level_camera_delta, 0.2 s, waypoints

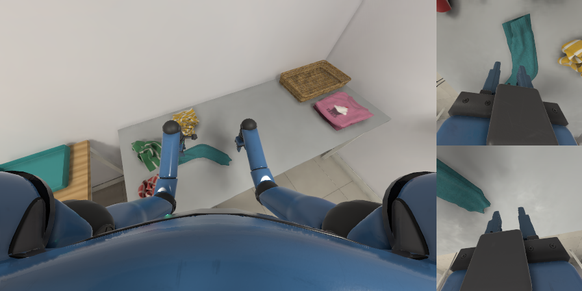R 147 790 433, 0 100 0, 94 0 34, 36. L -208 750 391, 0 100 1, 1 -1 100, 36. Base. Head 0 60. Camera 1700, 0 87 50, 100 0 0

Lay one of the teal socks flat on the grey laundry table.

R499499499 L500500499 B525484476
